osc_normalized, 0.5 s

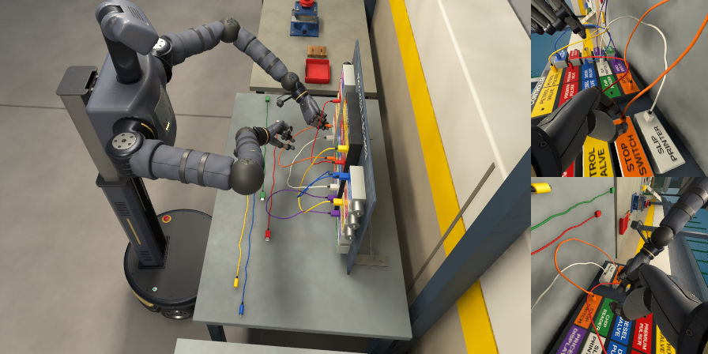R 538 56 182, 82 -7 -57, 9 100 0, 10, tips 15 29 124, 15 65 125, 7 43 74, -10 40 66, -21 39 60. L 682 191 141, 82 -8 -57, 9 100 0, 2, tips 15 -34 124, 16 -58 126, 7 -44 64, -10 -42 57, -21 -41 52. Base. Camera 435 -960 1260, 0 62 -78, 100 -1 0

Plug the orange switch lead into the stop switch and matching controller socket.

[0.000, 0.000, 0.000, 0.000, 0.000, 0.000, 0.80, 0.000, 0.000, 0.000, 0.000, 0.000, 0.000, 0.000, 0.000, 0.000, 0.000, 0.000, 0.000, 0.000, 0.000, 0.000, 0.052, 0.008, 0.000, 0.000, 0.014, 0.009, 1.00, 0.000, 0.000, 0.000, 0.000, 0.000, 0.000, 0.000, 0.000, 0.000, 0.000, 0.000, 0.000, 0.000, 0.000, -0.006, 0.000, 0.000, 0.000]
